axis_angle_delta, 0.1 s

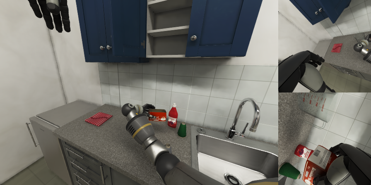R 657 -411 1047, -45 -79 -41, 87 -49 0, 49, tips 13 10 104, 17 72 106, 4 72 105, -11 70 102, -23 69 91. L 431 -23 1458, 0 0 -100, -100 0 0, 81, tips 13 10 103, 18 -89 104, 3 -89 105, -11 -90 102, -24 -88 86. Camera 191 -45 1391, 83 -46 -31, -48 -88 0

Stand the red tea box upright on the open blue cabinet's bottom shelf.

right position: -0.1 0.2 1.1; rotation: -0.62 0.66 -0.43 0.2; gripper: 3.4; thumb: -0.1 2.3 -0.5; index: 0.0 -0.7 0.0; middle: 0.0 -1.2 -0.2; ring: 0.0 -0.3 0.0; little: 0.0 0.1 0.0
left position: 0.0 0.0 0.0
